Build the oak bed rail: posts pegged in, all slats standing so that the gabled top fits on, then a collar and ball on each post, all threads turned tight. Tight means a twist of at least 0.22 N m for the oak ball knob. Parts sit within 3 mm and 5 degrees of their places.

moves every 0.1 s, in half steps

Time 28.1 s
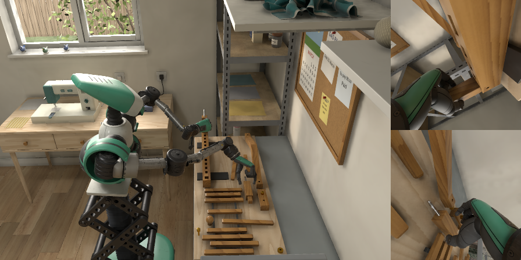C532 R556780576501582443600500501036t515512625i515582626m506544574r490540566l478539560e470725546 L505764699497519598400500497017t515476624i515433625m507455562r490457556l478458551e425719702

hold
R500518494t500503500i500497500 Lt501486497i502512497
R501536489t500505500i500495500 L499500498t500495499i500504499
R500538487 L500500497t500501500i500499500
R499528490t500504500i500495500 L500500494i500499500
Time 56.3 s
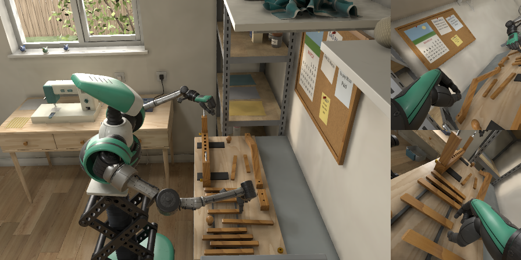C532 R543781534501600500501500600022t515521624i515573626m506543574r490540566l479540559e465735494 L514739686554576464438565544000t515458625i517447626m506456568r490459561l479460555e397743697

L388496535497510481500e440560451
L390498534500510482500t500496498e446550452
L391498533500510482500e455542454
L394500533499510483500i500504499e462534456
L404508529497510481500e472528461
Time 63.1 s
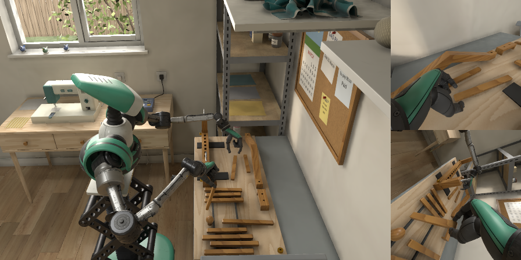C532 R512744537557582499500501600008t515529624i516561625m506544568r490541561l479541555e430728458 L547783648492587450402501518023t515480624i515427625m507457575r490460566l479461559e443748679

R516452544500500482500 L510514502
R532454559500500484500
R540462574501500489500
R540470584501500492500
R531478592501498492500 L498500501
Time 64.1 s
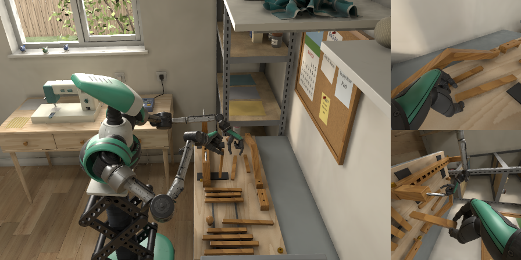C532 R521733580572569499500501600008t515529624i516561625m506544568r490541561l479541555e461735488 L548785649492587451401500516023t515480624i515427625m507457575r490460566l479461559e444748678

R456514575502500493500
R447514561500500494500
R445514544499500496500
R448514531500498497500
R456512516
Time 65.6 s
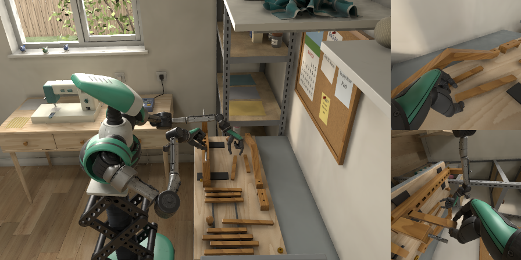C532 R503738596576565500500500600008t515529624i516561625m506544568r490541560l479541555e463741498 L548785649492587451401500516023t515480624i515427625m507457575r490460566l479461559e445748678

L500498503
hold
hold
hold
hold
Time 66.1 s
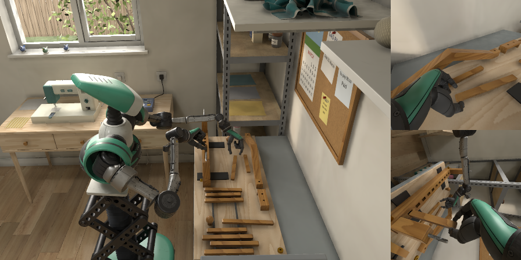C532 R503738596576565500500500600008t515529624i516561625m506544568r490542560l479541555e463741498 L548784649492587451401500516023t515480624i515427625m507457575r490460566l479461559e445748678

R500500500
R501502502
R505504503
R507506505
R505506503
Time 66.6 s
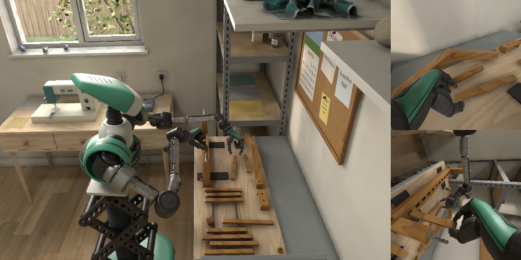C532 R504739597576566500500500600008t515529624i516561625m506544568r490542560l479541555e463741498 L548784649492587451401500516023t515480624i515427625m507457575r490460566l479461559e445748678

R503508503
R501508502
R497508500500500497500
R494508500
R493508501499500496500
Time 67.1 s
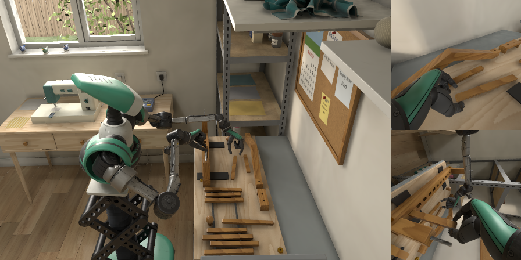C532 R504741597576565500500500600008t515529624i516561625m506544568r490542560l479541555e462742498 L548784649492587451401500516023t515480624i515427625m507457575r490460566l479461559e445748678

R493510501499500496500
R494510500500500494500
R494510500
R497510500
R500510500
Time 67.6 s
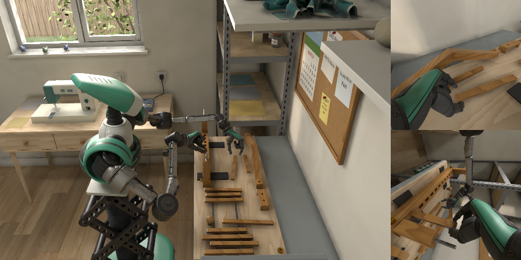C532 R503744597578562500500500600008t515529624i516561625m506544568r490542560l479541555e461744497 L548784649492587451401500516023t515480624i515427625m507457575r490460566l479461559e445748678

R500510500
R500510500
R499512498
R499512498
R500510500
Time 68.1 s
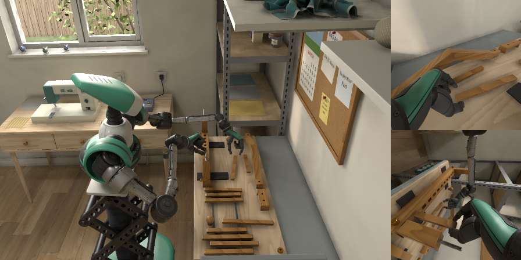C532 R503747597578562500500500600008t515529624i516561625m506544568r490542560l479541555e460746496 L548784649492587451401500516023t515480624i515427625m507457575r490460566l479461559e445748678

R500508500
R500508500
hold
hold
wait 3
R498502501
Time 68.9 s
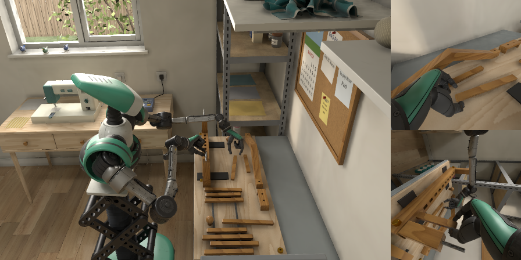C532 R503749597578562500500500600008t515529624i516561625m506544568r490542560l479541555e459746496 L548784649492587451401500516023t515480624i515427625m507457575r490460566l479461559e445748678

hold
hold
R500500500
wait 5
R500498500t501503499i500497499
Rt500501500i500499500
R497498500t500499500i500501500
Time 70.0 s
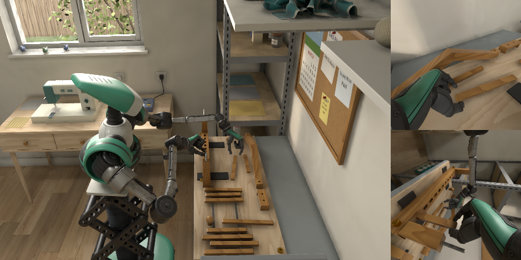C532 R503749597578562500500500600008t515529624i516561625m506544568r490542560l479541555e459746496 L548784649492587451401500516023t515480624i515427625m507457575r490460566l479461559e445748678

R497496500t500498500i500502500
R492492499t500498500i500502500
R486486499t500497500i500503500
R475470498500500503500t500497500i500506500m500500502r500499502l500499501
R462452496500500506500t500499500i499505500m500499503r500500502l500500502
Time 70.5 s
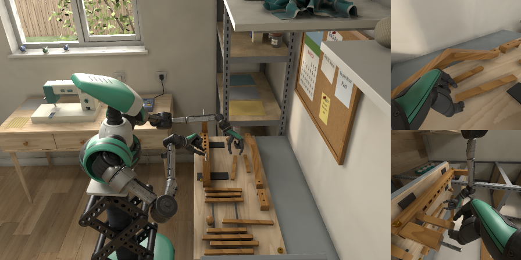C532 R499745597578563500500500600014t515525624i516565626m506544568r490541560l479540555e460745497 L548784649492587451401500516023t515480624i515427625m507457575r490460566l479461559e445748678

R451434492499500508500m500499504r500500503l500500503
R447424487500500513500m500499503r500500502l500500502
R458420481500500516500m500500502r500500502l500500502
R476428475499500517500m500501502r500500502
R510446468499502517500l500500501
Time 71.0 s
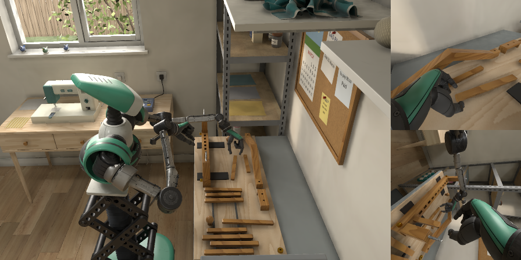C532 R488727593570571500500500600015t515525624i515568626m506543573r490541564l478540558e466737501 L548784649492587451401500516023t515480624i515427625m507457575r490460566l479461559e445748678

R543464461499502517500r500499501l500499501
R573480453500500516500m500500501r500499501
R592492450500500516500
R597504451500500516500l501500501
R593514455500500516500
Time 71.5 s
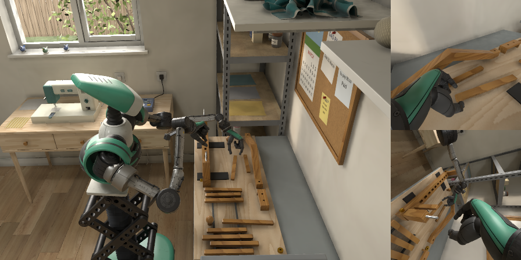C532 R506723581559581500500500600015t515525624i515568626m506543574r490540566l478539559e465735495 L548784649492587451401500516023t515480624i515427625m507457575r490460566l479461559e445748678

R584534465499500514500
R573554475499502514500
R565574484500502516500
R558588490502500514500
R553596491500500513500
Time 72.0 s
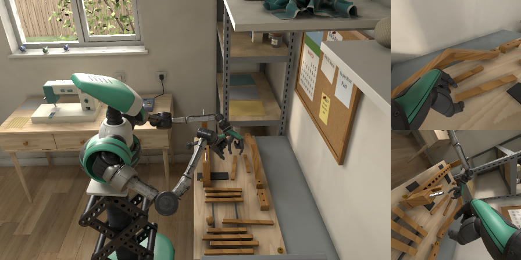C532 R525739575546589500500500600015t515525624i515568626m506543574r490540566l479539560e463739495 L548784649492587451401500516023t515480624i515427625m507457575r490460566l479461559e445748678

R552596493499500514500
R553596494499500514500
R553598494500500513500
R552596493500500513500
R549592495500500513500
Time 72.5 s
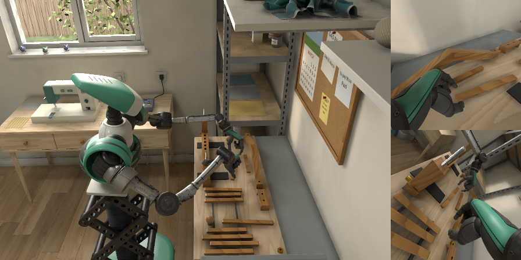C532 R540765572534594500500500600015t515525624i515568626m506543574r490540566l479539560e463743501 L548784649492587451401500516023t515480624i515427625m507457575r490460566l479461559e445748678

R541580496501500510500
R531566497499500508500
R519544497
R509526498
R502512499500502500500
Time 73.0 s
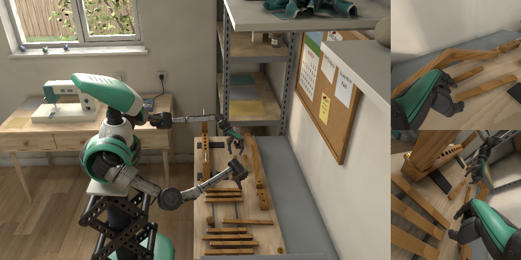C532 R547781571527596500500500600015t515525624i515568626m506543574r490540566l479539560e465744508 L548784649492587451401500516023t515480624i515427625m507457575r490460566l479461559e445748678

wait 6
R500498500
hold
hold
R500498500
hold
hold
R500500500500500503500
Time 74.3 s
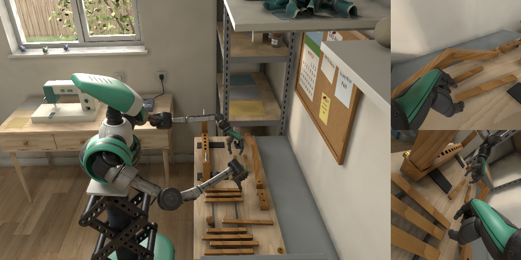C532 R547781571527596499501500600015t515525624i515568626m506543574r490540566l479539560e465744508 L548784649492587451401500516023t515480624i515427625m507457575r490460566l479461559e445748678

R502500499499500508500
R503498500500502516500
R503498500501504523500
R504498499501506526500
R504500499501506523500
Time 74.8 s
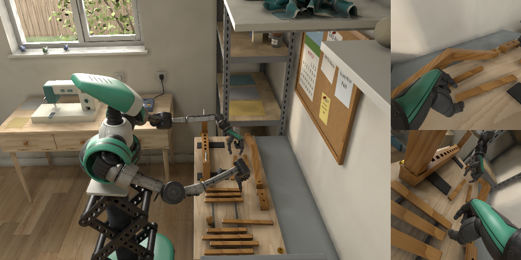C532 R547781571511599500504500600015t515525624i515568626m506543574r490540566l479539560e468739514 L548784649492587451401500516023t515480624i515427625m507457575r490460566l479461559e445748678

R503500500500504518500
R502498499500502513500
hold
hold
R500500500
hold
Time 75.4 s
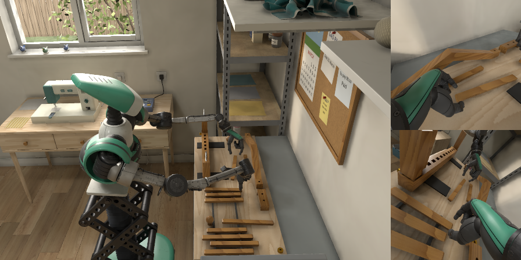C532 R547781571502600500506500600015t515525624i515568626m506543574r490540566l479539560e471735519 L548784649492587451401500516023t515480624i515427625m507457575r490460566l479461559e445748678

hold
hold
R498506501t500501500i500498500 L499506498t500496500i500504500
R497514500498502501500 L499512498
R499516498t500501500 L499520498i500504500
R500514500 L499524498m500500499
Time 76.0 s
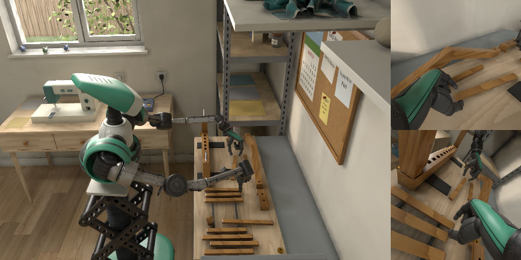C532 R547784571501600500507500600014t515526624i515567626m506543574r490540566l479539560e470735520 L548787649492587451401500517018t515476624i515430625m507457575r490460566l479461559e444748678

R500514500 L499520498t501496499i501504499m500500497r500500498l500500498
R499514498 L500514500t500501500i500501500m499500500r500499500l500500501
R499512498 Lt500497500i500504500m500500499r500500499l500500499
R500510500 Lt500498500m500500498r500499498l500500498
Rt501500500 Lt500497500m500500497r500500497
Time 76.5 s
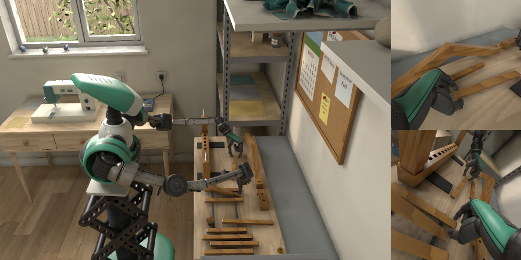C532 R547787571501600500507500600013t514527624i515567626m506543574r490540566l479539560e470736521 L548790649492587451401500516014t516474624i515434625m506457572r490460564l479461558e445749677

Lt500496499i500503499m500500497r500500497l501500498
Lt500497500i500501500r500500497l501499498
Rt502500500 Lt499498500i500499500r500499499
Rt501502500i500496500 Lt499500501i500500501m500500505r500500504l500501504
Rt501504500i500494500 Lt499497501i500503501
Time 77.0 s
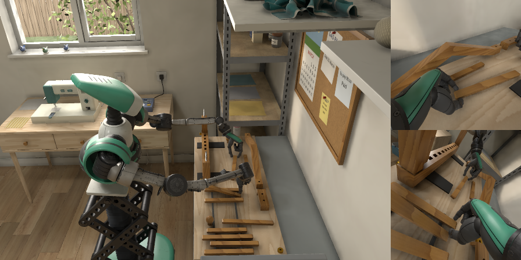C532 R547787571501600499506500600012t514527624i515565626m506543574r490540566l479539560e470736521 L548790649492587451401500517012t516473624i516435625m506457572r490459564l479461558e445749677

Ri500494500 Lt499496500i500504500
Rt501504500i501494500 Lt499494500i500506500
Rt501501500i501496499 Lt499493500i500506500
Rt501505499i501493498m500500498r500500498l500500498 Lt499497499i500501499
Rt502506498i501493497m500500497r500500497 Lt500493498i501505498m500500499l500500499
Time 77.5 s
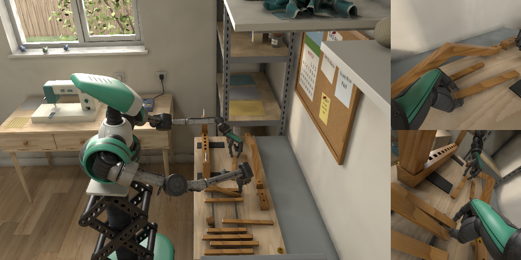C532 R547787571501600500507500600008t514530624i516561626m506544573r490540565l479539559e470736521 L548789649492587451401500517009t516472625i515440626m506457574r490460566l479461560e445749677

Rt502508498i501492497m500500497l500500497 Lt500491497i501507497m500500497r500500497l501500497
R500502500i501492498m500500497r500500497
R497496500m500500497r500500497l501500498 L500498497m500500497r500500497l501499497
R496488501m500500497l501501498 L502488496m500500497r500500497l500500497
R492472499t501505499i501494498m500500497r500501498l500501498 L499472493i501505499m500500497
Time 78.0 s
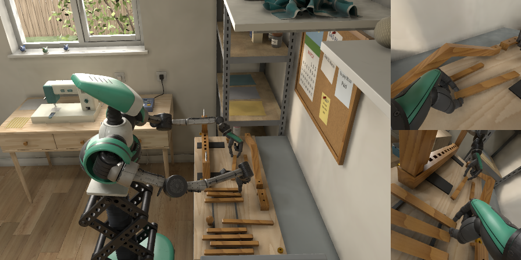C532 R547785571501600499506500600007t515530624i516560626m507544569r490540561l479540555e470737520 L548788648492587451401500516007t516471625i516440625m507456570r490460561l479461555e444749677

R486456499i501495498 L498452488t500494499i501504499m500500497r500499498l500499498
R476440500i501495499 L496434483
R466428500502500499500 L495422475l500499500
R457420502500500497500m500500501r500500501 L494412465
R450418503500500494500e490502451 L492408457502502499500
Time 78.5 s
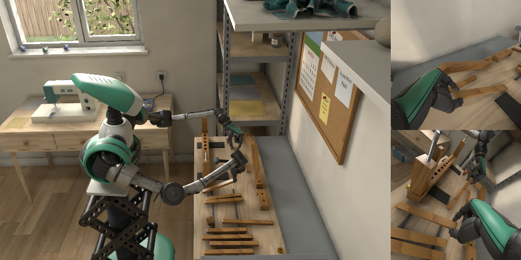C532 R538767572504600500507500600008t515529624i516561626m507544567r490541560l478541555e468739511 L547769642492587451401500516008t515471625i516440626m507456568r490459560l479460554e445745680

R444424503500500487500t501506499 L490410448507500499500
R440432501499498483500t501507499i501493498r499501500 L489416441512500498500t501493498i501506498
R439440502499498477500m500500499r499501499 L489424438517500499500i501507498m500500499r500500499
R440448504499500472500t501508498i501492497m500500498r500501498l500500499 L491432437521500497500t501492498i501508498m500499498l500499499
R440454504498500467500l500500498 L489440435529500497500r499499498
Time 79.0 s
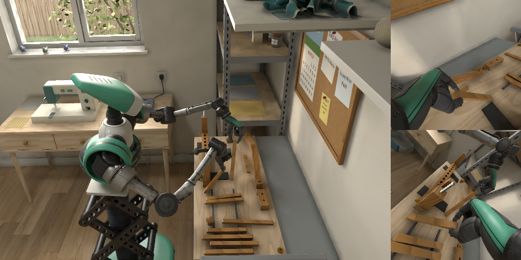C532 R523751572525597498506500600007t515530624i516560626m507544567r490542559l478541554e463741497 L544749626494594465401500516007t515470624i516440626m507456566r490459559l478459554e451739679

R437456504499498464500m500501498 L488446434533500495500
R440456504497498463500t501507498r500500499 L488448431536500493500m500500499l500500499
R447454503499500464500 L487450429537502494500
R464452501500500469500 L487450435536504493500
R484450503499498472500 L486452446533506493500
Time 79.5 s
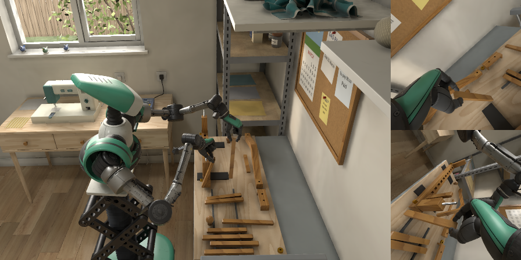C532 R511739573555584497506500600008t515530624i516560625m507545565r490542558l478541553e457742488 L541736610500600498401501517008t515470624i516440626m507455565r490458558l478459553e463730669

R511446504499498477500t500506499i500494499 L484458466529510494500t501494499i500505498l501500500
R532442504499498483500t500505499i500495499m500499501r500500501l501500501 L483464486523516493500i500506498m500500501l501500501
R553444510500498487500 L481472508518522493500t501495499i500505499r500500501e497478515
R565448515501498489500m500499502r500500502l501500502 L478478529512528495500m500501502r500501502
R567454529499498490500 L475484548507534496500l500501501
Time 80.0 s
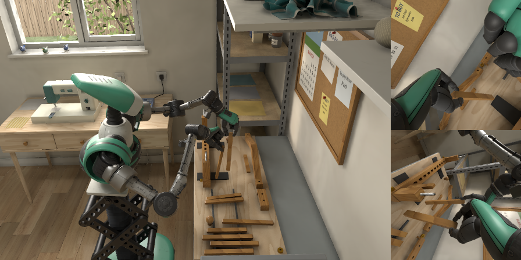C532 R524724575566575497504500600008t515529624i515561626m507544567r490542560l479540554e463736492 L536728612508599515407502536008t516471625i515439626m507456567r490458559l478459554e465723669

R562462545498498491500 L473490560505538496500
R550472562501498492500i501494498 L472490566505538496500
R535482575501498492500t500507498 L473490567505538496500
R515494582501498492500i501493498r500500499l500500499 L473492567503538497500
R496504585501498492500t500508498i501492498m500501499 L472492566503538497500
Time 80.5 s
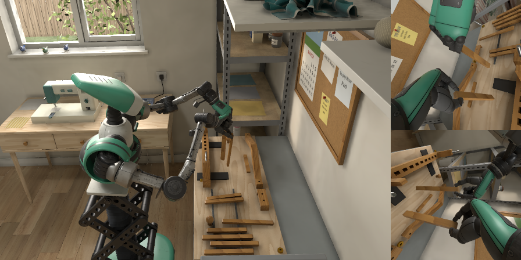C532 R534719594571571498503500600007t514530624i515561626m507544567r490542560l479540554e471729507 L529726629517597515425503566008t516471625i515439626m507456567r490459560l478460554e453724684

R473514579501498492500m500501498r499500498 L472492566502538496500
R453520569501498492500t501506499i501493498l500500499 L472490566503538495500
R436526557i501494498 L475490566505538496500
R427530547500498494500t501505499i501495499m500499501r500500501 L475492566505538496500
R422530535500498494500l501500501 L475492566505538496500
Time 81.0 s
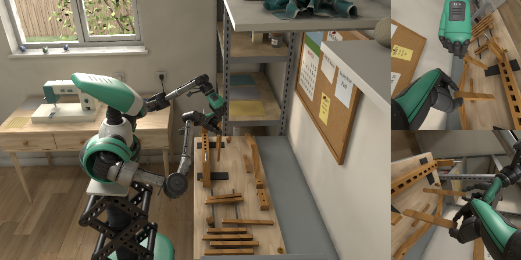C532 R520725610575566499501500600008t515529624i516561626m507544566r490542559l478540553e471733516 L522724646526596510453503588008t516471625i515439626m507457567r490459560l478460554e440723694

R424530525m500500502 L473492567505538496500
R431524517500500497500 L472492566503538497500
R441518511t500506499i501494498l500500501 L474492565504538499500
R457512505i501493498 L477492559505536496500
R470508502i500494498 L482494552505532496500
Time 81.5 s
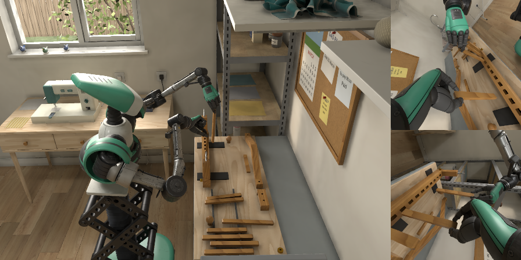C532 R504730614576565500501500600008t515529625i516560626m507544568r490542560l478540554e469738517 L516721663532595503486501599008t516471625i515439626m507457567r490459560l478460554e434721698

R482504500i500495499 L484496543504524499500t500495499i501506498
R489502499 L487494534503518500500
L493496522502512499500
Rt500505499i501494498 L495498512502508499500
R500500500
